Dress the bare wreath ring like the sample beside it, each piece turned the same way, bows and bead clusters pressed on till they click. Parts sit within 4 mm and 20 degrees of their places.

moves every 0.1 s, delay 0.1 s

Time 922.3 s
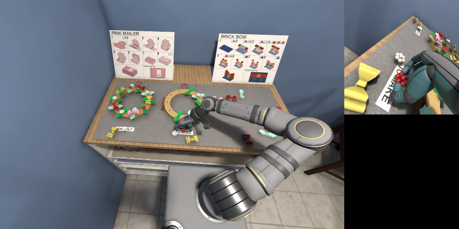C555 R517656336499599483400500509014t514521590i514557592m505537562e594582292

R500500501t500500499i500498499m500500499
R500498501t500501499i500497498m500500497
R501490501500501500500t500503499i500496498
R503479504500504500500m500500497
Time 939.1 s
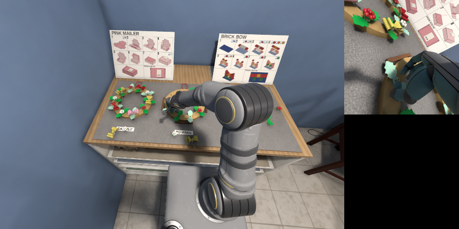C555 R498650368500600500461500592010t515524590i515555591m505536562e539551294

R436484470500478500500
R430492467500476501500
R428497466499476501500
R428499465499476501500e488513518
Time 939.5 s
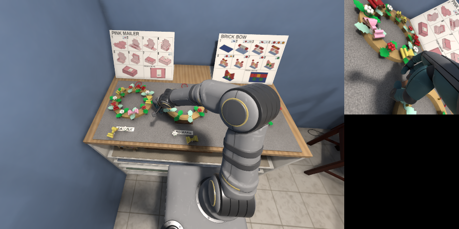C555 R480644360501600501442500582010t515524590i515556591m505536562e540551293

R428499465500476500500e485516521
R428500465500476500500e482519523
R428500466500476501500
R428500466500476501500
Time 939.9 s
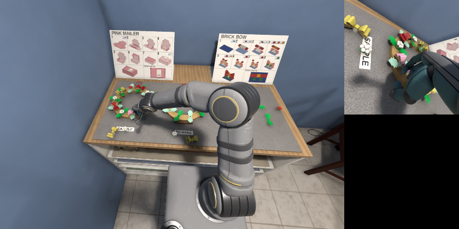C555 R460644350501600500425501566010t515524590i515556591m505536562e535555299

R428499466500476501500
R434501468500477501500
R445506473500481501500
R461508481500486501500
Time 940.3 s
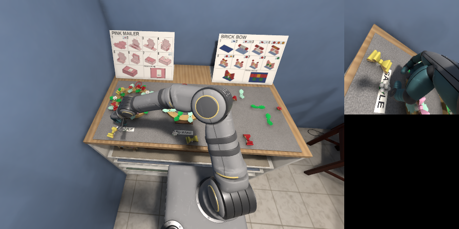C555 R434644338501600500409500541010t515524590i515556591m505536562e526564306

R478506489
hold
R498500499500499500500
hold
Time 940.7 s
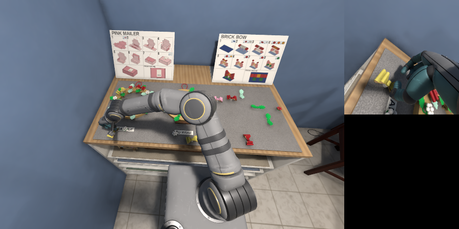C555 R424646333500600500405500530010t515524590i515556591m505536562e521570308

hold
hold
R501510501
R501519501500501500500
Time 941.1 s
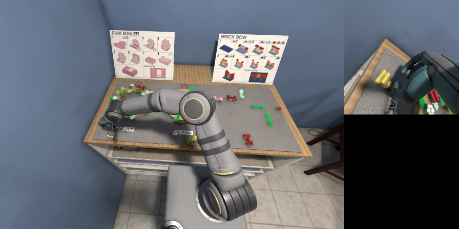C555 R424646333500600500405500530010t515524590i515556591m505536562e520571309

R501525501
R501523500
R501519500
R501514500t500502500i500497500
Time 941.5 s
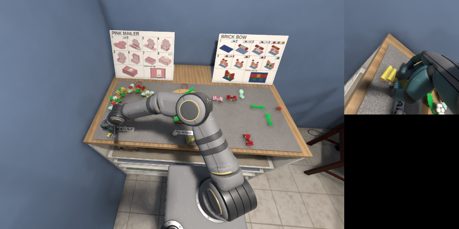C555 R424654333501600500405500531010t515524590i515556591m505536562e518573309

R501509500t500505500i500495500
hold
Ri501495500
Ri501495500
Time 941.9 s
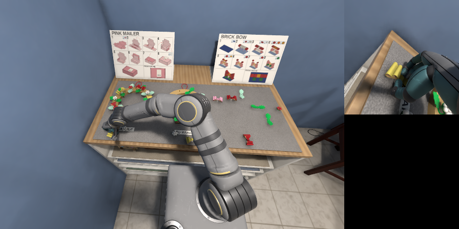C555 R424657333501600500405500531004t515528590i515552592m505536562e517574309

Rt499496500i500497500
Rt500503498i500495497m500500499
Rt501510494i502491493m500500497
R501497501t502516491i503487491
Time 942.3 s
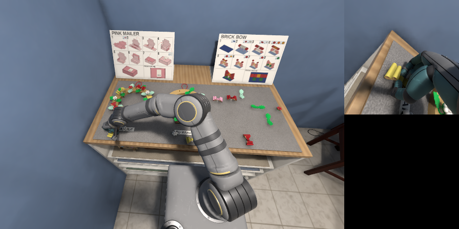C555 R424657333501600500405500531004t514526590i515548592m505536562e517574309

R503486501t502515492m500500497
R509473504t502516492i502486491m500500497
R527463510500498501500
R547461518500497501500m500500497
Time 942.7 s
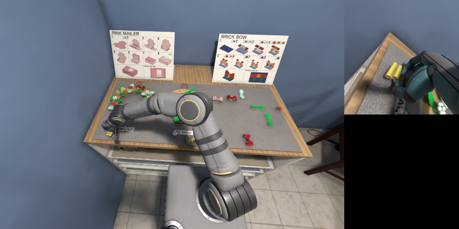C555 R425652333500600500405500531002t515528590i516549591m505537558e519572309

R565469525500496500500i502485491e565487509
R575481529500495500500e571495509
R580491531499495500500m500500498e573503508
R582496532499495500500e573509504
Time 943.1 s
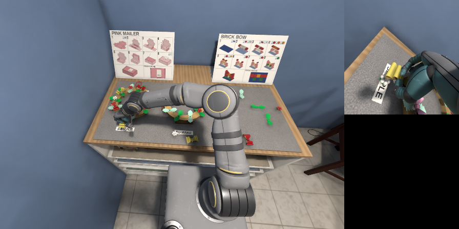C555 R444643341500600501404500527002t515528590i516548592m506537555e536567311

R583498532499495500500e572515501
R584499532500495500500m500501499e569520497
R584499532500495500500e566523493
R583499532500495500500
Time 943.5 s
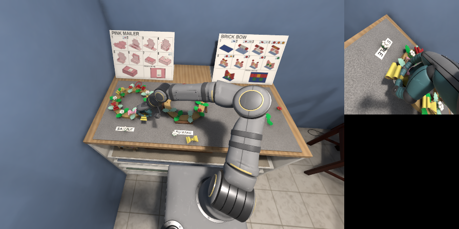C555 R470643351500600500402500521002t514528590i516548592m506537554e558571312

R583499531500495500500
R582500531499495500500
R582500531499495500500
R582500531500495500500
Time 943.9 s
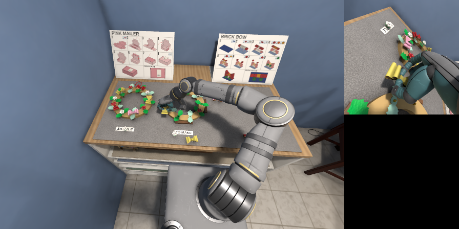C555 R496643361500600500401500516002t514528590i516548592m505538553e577579308

R582500531500495499500e527525489
R583500531500495499500
R583500532500495499500
R580500531500495500500
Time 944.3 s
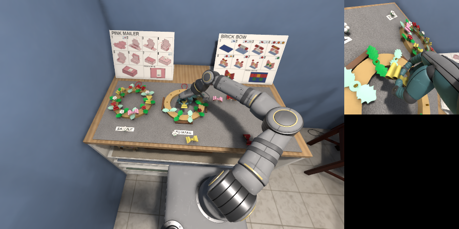C555 R521643371500600500401500511002t514528590i516548592m505538553e586587304

R571504527500496500500
R558507522500497500500t503516491m500500499
R537507514500498499500
R519504507
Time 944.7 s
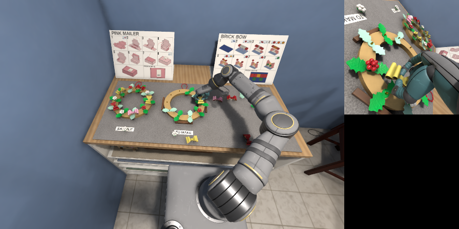C555 R543644380499600500400499506002t515528590i516548592m506538553e588593305

hold
hold
hold
hold
hold
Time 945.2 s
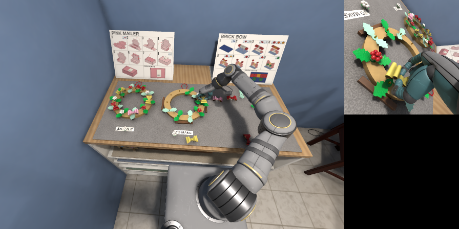C555 R546644381500600500400500506002t515528590i516548592m506538552e587594306

hold
R499499500
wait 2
R499505501502503502500
R500510501504506504500
R500514501
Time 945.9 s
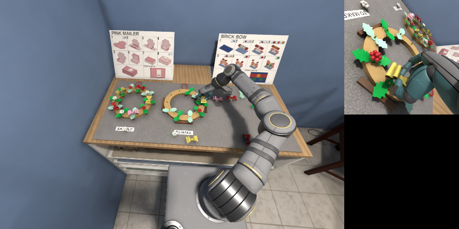C555 R546645381500600501400500506002t515528590i516548592m506538552e588594306

R500514500
R500512500
R500510500
R500509500501500500500
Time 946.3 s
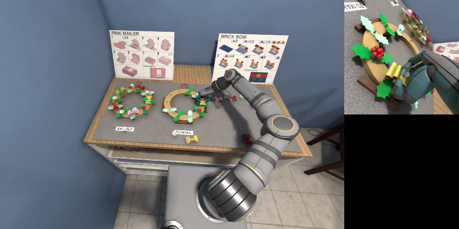C555 R546649381497600504401496511002t515528590i516548592m506538552e590596304

R500508500
R500507500e502507500
R500507501
R500507500
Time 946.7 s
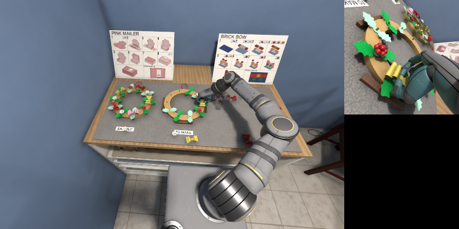C555 R546651381497600505401496511002t515528590i516548592m506538552e590597304

R500508501t503515491
hold
R500507501
hold
hold
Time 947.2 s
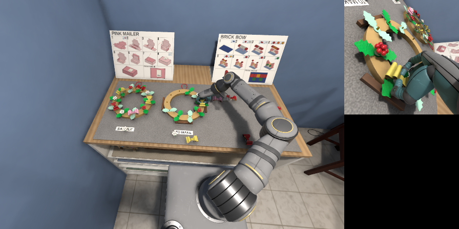C554 R546652382497600505401496511003t515527589i516548591m506538552e591598304

R500503501
R500499501t503512495i501489494
R500498501t501504498i500496498
Rt500499500i499500500
Rt499498500i499502500
Rt499498500i500502500
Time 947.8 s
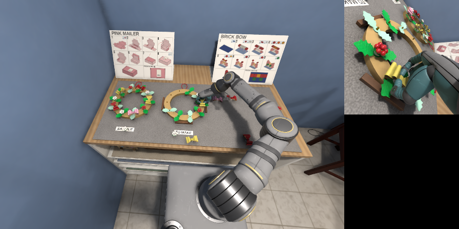C555 R546652381497600505401496511004t516526590i516548591m506538552e591598304

Rt499497500i500503500
Rt500496500i500504500
Rt500498500i500505500m500499503
Ri499504500m500499505
Rt500501501
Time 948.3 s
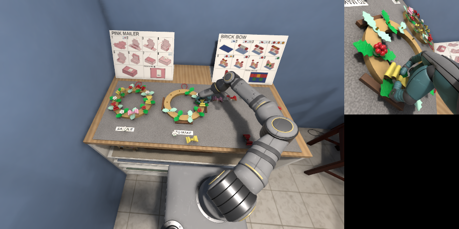C555 R546652382497600505401496511010t515522590i516553591m506537553e591598304

Rm500500505
Rm500500505
R500497500i499500500m500500505
R500486500
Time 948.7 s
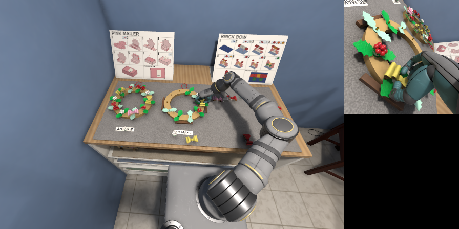C555 R546652382497600505401496511010t515523591i515555591m506536559e591598304

R503476500500502500500
R517475499499509500500
R534482498499518500500
R552491497499527500500
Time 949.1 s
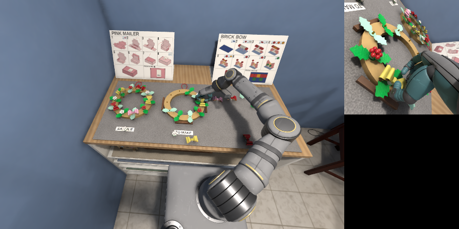C555 R547646382497600505401496513010t515523591i515555591m506536562e591595303

R565496497499534499500e523489464
R572499497499538499500
R576499497499540500500
R577500497499541500500
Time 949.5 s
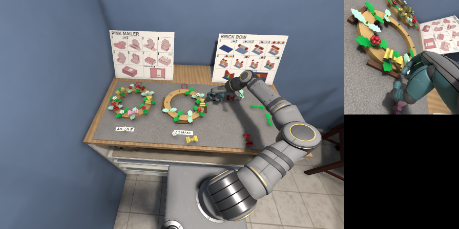C555 R565644381499600504411497545010t515523591i515555591m506536562e597591293

R578500497498541500500
R578500497498541500500
R578500497498541500500e503489482
R578499497499541500500
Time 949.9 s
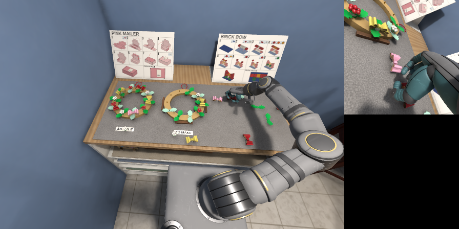C555 R589644380500600502439498579010t515523591i515555591m506536562e601587283

R577500497499541500500
R575500498499539500500
R571502498499537500500
R560508498500532500500
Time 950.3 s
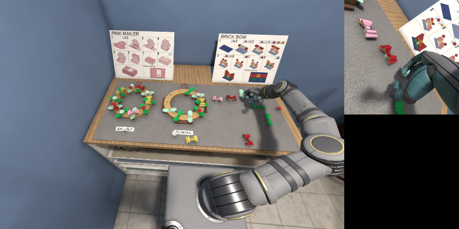C555 R614644379500600501479499598010t515523591i515555591m506536562e601584280

R546514498500525500500
R528513499500516499500
hold
hold
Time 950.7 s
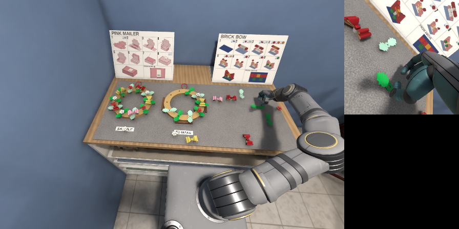C555 R630647379499600500510500600010t515523591i515555591m506536562e600584282

R501501500
hold
hold
hold
R500512501
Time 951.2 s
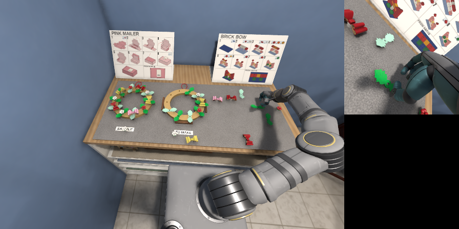C555 R632648379500600500512500599010t515523591i515555591m506536562e600584283

R500523501
R500529501
R500526501
R499519501
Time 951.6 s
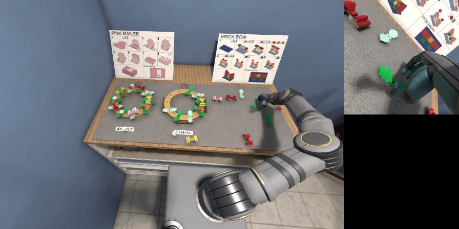C555 R632655379500600500512500599010t515523591i515555591m506536562e600586283

R499514500
R500508500
R500504500
hold
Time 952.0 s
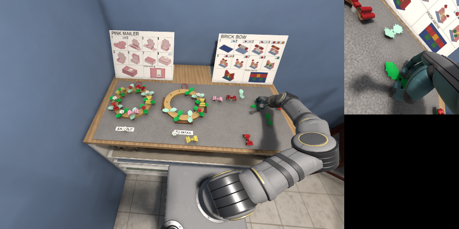C555 R631659379500600500512500599010t515523591i515555591m506536562e601589284

Rt499503500i500498501
Rt500505500i501496501
hold
Rt500503500i500495500
Rt500497500i500499500
